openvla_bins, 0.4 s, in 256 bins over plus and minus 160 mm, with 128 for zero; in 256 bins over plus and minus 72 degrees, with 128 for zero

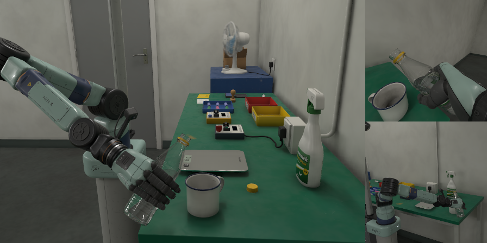R -24 152 673, 72 65 25, 36 -4 -93, 26, tips 16 17 123, 20 60 124, 4 58 123, -12 56 121, -28 89 109. Camera 435, -3 -96 -29

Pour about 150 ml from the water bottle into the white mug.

128 131 128 128 128 129 30 126 129 128 128 128 128 128 128 128 128 128 128 128 128 128
